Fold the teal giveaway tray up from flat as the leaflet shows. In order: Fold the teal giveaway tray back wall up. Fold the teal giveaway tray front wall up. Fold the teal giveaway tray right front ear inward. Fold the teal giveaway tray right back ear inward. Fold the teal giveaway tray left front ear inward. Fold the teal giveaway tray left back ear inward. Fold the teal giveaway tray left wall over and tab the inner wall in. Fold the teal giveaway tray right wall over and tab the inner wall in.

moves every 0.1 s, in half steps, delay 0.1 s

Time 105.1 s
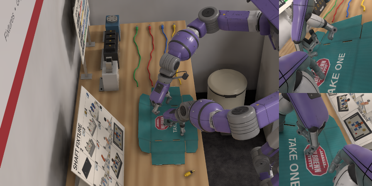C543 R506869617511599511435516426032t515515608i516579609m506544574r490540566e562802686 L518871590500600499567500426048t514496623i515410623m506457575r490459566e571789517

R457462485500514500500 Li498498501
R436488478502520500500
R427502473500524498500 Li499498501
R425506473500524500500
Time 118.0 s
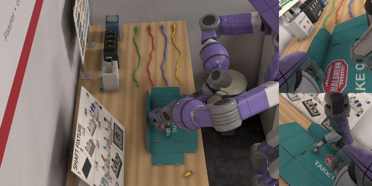C543 R537863597492600499402492484031t515515608i516579609m506544574r490540566e562804677 L503871591498600501556502417051t514500624i515412626m506457571r490459563e556784522

R496516499 Lt501492501i501502501m500500497r500500497
R496538499 L505540491t501493501i501501501r500499499
R496550499500500500500 Lt500494501i500500501m501500500r500499501
R494548499e505522495 L507542493t500495501i500499500m500500502r500500502
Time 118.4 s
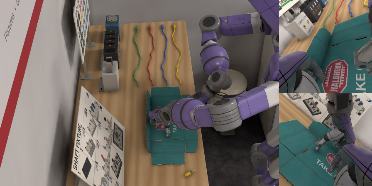C543 R537865597492600499402491484031t515515608i516579609m506544574r490540566e563807676 L503871591498600501556502417051t515500624i515412626m506456567r490459559e556784522

R492540501 Li500498500m500500503r500501503
R492528501 L507542491t500494501i500499500m500500503
R490518500 Li500499500
R484508499 Lt500492501i500501500m500499500r500499500
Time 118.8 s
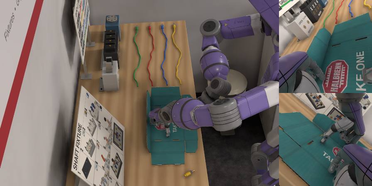C543 R536875597491600499402491484031t515515608i516579609m506544574r490540566e564811675 L503871591498600501556502417052t515501624i515413626m506457569r490459562e556784522

R480506501t501499501 Lm500500499r500499499
R476506502 Lm500500498r500499498
R478506501
hold
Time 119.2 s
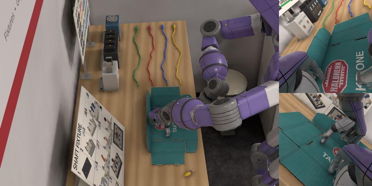C543 R535875597492600499402492484033t515514608i516579609m506544574r490540566e564811675 L503871591499600501556501417051t514500624i515412625m506456570r490459562e556784523

Rt500503501
R484510503 Lt501493500i501501500
Rt500504500 Lr500500501
R484508503t500505500 Lt501494501i501500501m500500501
Lt501495501i501500501r500501501
R482504503t500506500 Lm500500502r500501501
R482500503 Lt501496501i501499500r500501502
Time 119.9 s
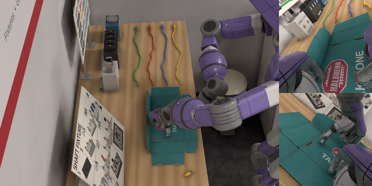C543 R534875597493600499402492484035t516511609i516579609m506544574r490540566e564811675 L503871591498600500556501417051t514500624i514411625m507456569r490458561e556784523

R484498501t500507499 Lm500500502
R484494501t499508498
R486490500t499509497 Li500498500m500500502r500500501
R486486500t499510497e496484501
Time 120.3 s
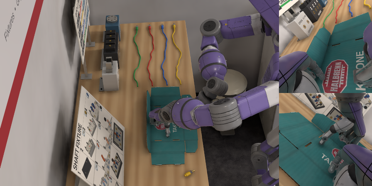C543 R534874597492600499402492484036t517511610i516579609m506544574r490540566e563811675 L503871591498600500556501417051t514500624i515412625m506456571r490460563e556784523

R486488500t498510496 Lr500500501
Rt498511496 Lt501496500
Rt498511495
hold
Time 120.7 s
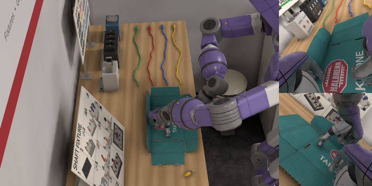C543 R534873597492600499402492484034t516513610i516579609m506544574r490540566e563809675 L503871591499600500556501417051t514500624i514411625m506456572r490460564e556784523

hold
hold
R480488501 Lt501498501
R476480502498498502500
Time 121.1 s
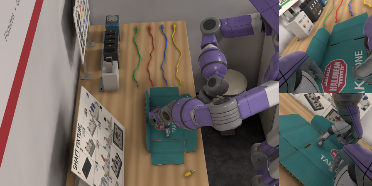C543 R534873597492600499402492484031t515515609i516579609m506544574r490540566e563809675 L503871591498600500556501417051t514499624i514410625m506456572r490460564e556784523

R472474500499498506500t499508495
R472470500498500512500t499507495 Lr500500501
R470470501497502517500
R466476501497502519500 Lm500500501
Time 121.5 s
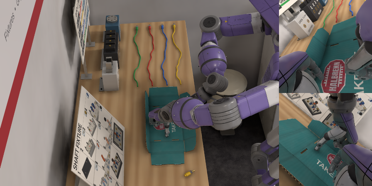C543 R532868597488599498402488483031t516516608i516579609m506544574r490540566e563807677 L502871591498600500557501418051t513499624i513410625m506456572r490460565e556784523

R464482500497502519500
R474484500499500518500t500495502
R476484502499500518500t501493504e498494500
R474488500497500517500t501493503e498494502
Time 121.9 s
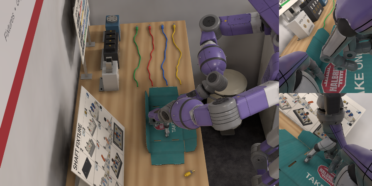C543 R526863597474596496405474484025t515521605i516579609m506544574r490540566e563806677 L502871591499600500557501418051t514499624i513411625m506456573r490460565e556783523

R472494500498500511500e500496502
R470500505
R470506515499500496500
R471512523501500492500
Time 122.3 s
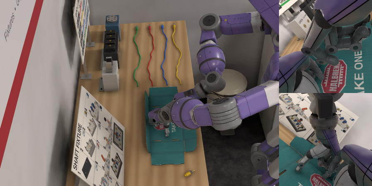C543 R520861598466594495407465484032t516514608i516579609m506544574r490540566e563805678 L502871591499600500557501418051t514499624i513411625m506456573r490460565e556783523

R470514531502500488500
R471518533503500483500
R473520533503498481500
R476520530501500482500e501486516
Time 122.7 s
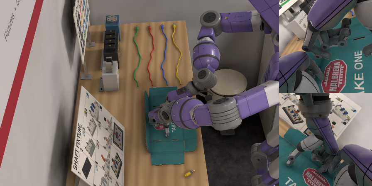C543 R515863603473596496405473484032t516514608i516579609m506544574r490540566e564804682 L502871591499600500557501418051t514499624i513411625m506456573r490460565e556783523

R478520526501500484500
R483518519504500485500
R484514515502500488500
R487512508500500490500
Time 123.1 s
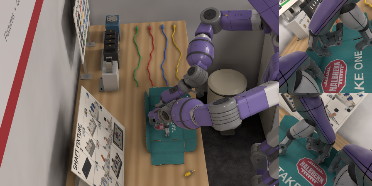C543 R511868610487599498402487483032t516514608i516579609m506544574r490540566e564802684 L502871591499600500557501418051t514499624i513411625m506456573r490460565e556784523

R491508506
R496504501
hold
hold
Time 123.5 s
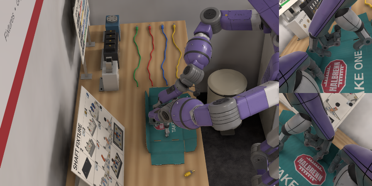C543 R510869611491600498402491483032t516514608i516579609m506544574r490540566e564802684 L502871591499600500557501418051t514499624i513411625m506456573r490460565e556784523

hold
hold
R498504498
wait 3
R536488486
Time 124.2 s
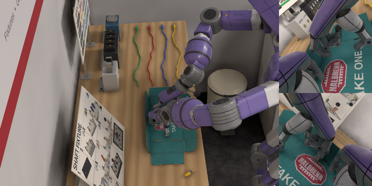C543 R510869611491600498402491483032t516514608i516579609m506544574r490540566e564802684 L502871591499600500557501418051t514499624i513411625m506456573r490460565e556784523

R576474470500498500500e498486500
R586482456e493492483
R583500448e491508467
R571526450
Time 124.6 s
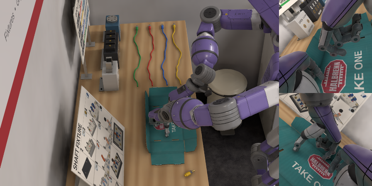C543 R523865605490600498402490483032t516514608i516579609m506544574r490540566e563800684 L502871591499600500557501418051t514499624i513411625m506456573r490460565e556784523

R553546461
R525546478
R505536493
R496524499
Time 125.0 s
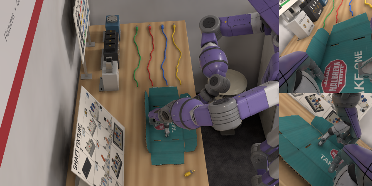C543 R535873597491600498402491483032t516514608i516579609m506544574r490540566e563808676 L502871591499600500557501418051t514499624i513410625m506456573r490460565e556784523

R494516499
R490508500
R484508501t500500501i500501501
R480508501e498492498
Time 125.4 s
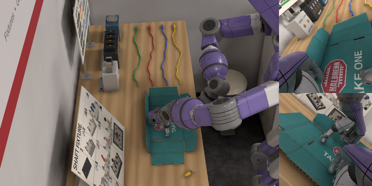C543 R535875597491600498402491482032t516514608i516579608m506544574r490540566e563809676 L502871591499600500557501418051t514499624i513410625m506456573r490460565e556784523

R480506501
R484502503
R488498502
R490492502t499500501
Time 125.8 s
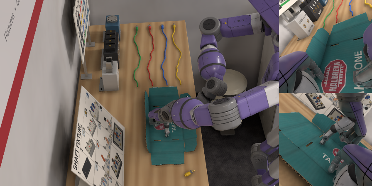C543 R532875597491600498402491482032t516514608i516580609m506544574r490540566e563808675 L502871591499600500557501418051t514499624i513410625m506456573r490460565e556784523

R490488502
R490486500
R490484500
R492488499
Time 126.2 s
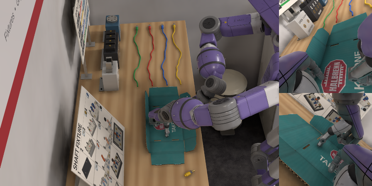C543 R531873597491600498402491483033t516513609i516580609m506544574r490540566e562807676 L502871591499600500557501418051t514499624i513410625m506456573r490460565e556784523

hold
Rt499502499
hold
R494498501t499502498
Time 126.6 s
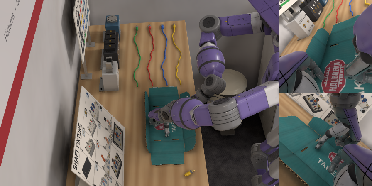C543 R531871597491600498402490483033t516513610i516580609m506544574r490540566e562806676 L502871591499600500557501418051t514499624i513410625m506456573r490460565e556784523

R490492500500498502500
R486484500499500506500t498502498
R482478501498500511500
R478478499498500512500
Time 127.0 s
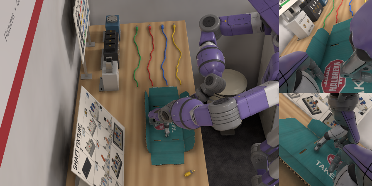C543 R530870597488599498402488482033t516514609i516580609m506544574r490540566e562805676 L502871591499600500557501418051t514499624i513410625m506456573r490460565e556784523

R476480500498500514500
R474480500496500515500
R472484500497500517500t498503499e498492502
R472486500497500517500
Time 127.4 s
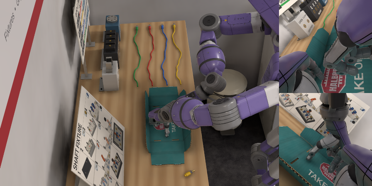C543 R525865597477597496404477483033t516514608i516580609m506544574r490540566e562805677 L502871591499600500557501418051t514499624i513410625m506456573r490460565e556784523

R470490503498500514500
R469494507500500510500
R468498515500500500500t499503498
R468504525501500494500
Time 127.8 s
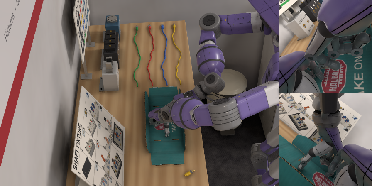C543 R520862597467594494407466483033t516514608i516580609m506544574r490540566e562804677 L502871591499600500557501418051t514499624i513410625m506456573r490460565e556784523

R467510534502500488500
R467516538503500483500t497502499e504480524
R467520538503500481500t497501500
R471522533503500481500
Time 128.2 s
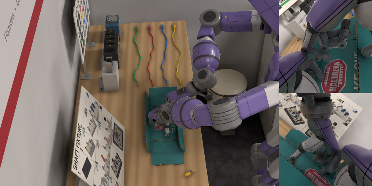C543 R514863604475597495405474483031t516516607i516580609m506544574r490540566e563801682 L502871591499600500557501418051t514499624i513410625m506456573r490460565e556784523

R476524528503500483500
R479524524504500485500t498500501
R483522519502500488500
R484520515502500489500t497499501
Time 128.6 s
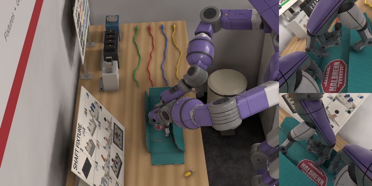C543 R511867609485599497403485482031t515516607i516580609m506544574r490540566e563799683 L502871591499600500557501418051t514499624i513410625m506456573r490460565e556784523

R486518512
hold
Rt494500502
R491518509t493501502
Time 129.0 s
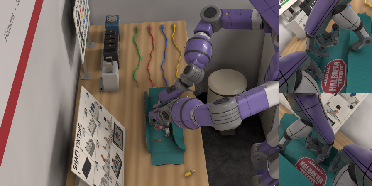C543 R510867610491600498402491482033t518514607i516580609m506544574r490540566e563799683 L502871591499600500557500418051t513498624i513409625m506456573r490460565e556784523

hold
R492518513t492501502
R491518518t492501501
R491518520t492502501
R491518520
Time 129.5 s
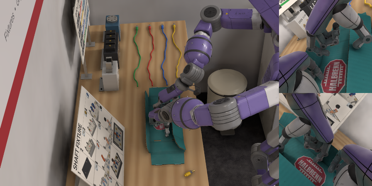C543 R510867611492600498402491482034t517513608i516580609m506544574r490540566e563799684 L502871591499600500557500418051t513498624i513409625m506456573r490460565e556784523

R489518520
R489518520t492503501
R489516520
R489516520t492504500
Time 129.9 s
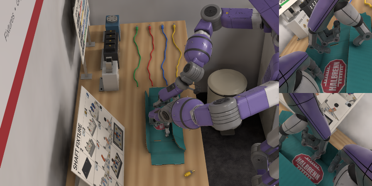C543 R510868613492600498402491482034t516513609i516580609m506544574r490540566e564799686 L502871591499600500557500418051t513498624i513409625m506456573r490460565e556784523

R489516520e504500512
R489518520t492505500e504498512
R489516522
R487516522t492505500
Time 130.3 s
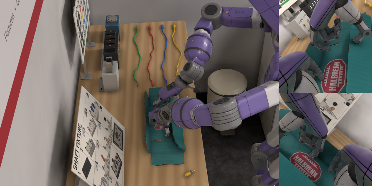C543 R510868615492600498402491482034t516513609i516580609m506544574r490540566e564798687 L502871591499600500557500418050t513498624i513409625m506456573r490460565e556784523

R487516520
R491514520t493506500
R503504516
R514494512
